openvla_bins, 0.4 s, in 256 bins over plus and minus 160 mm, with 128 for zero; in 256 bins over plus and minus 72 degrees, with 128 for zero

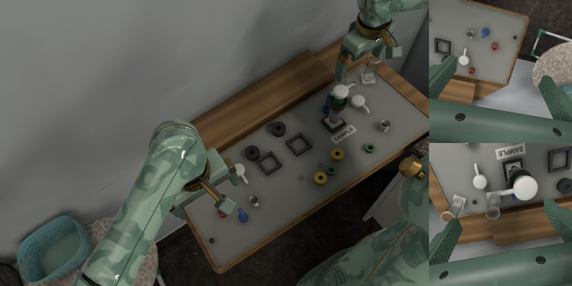R 360 -198 844, 15 42 89, -83 54 -12, 110. L -14 105 662, 19 45 87, -84 53 -9, 110. Base. Camera 978, -19 -45 -87

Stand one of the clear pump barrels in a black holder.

133 130 127 126 131 130 255 128 128 128 128 128 128 255 128 128 128
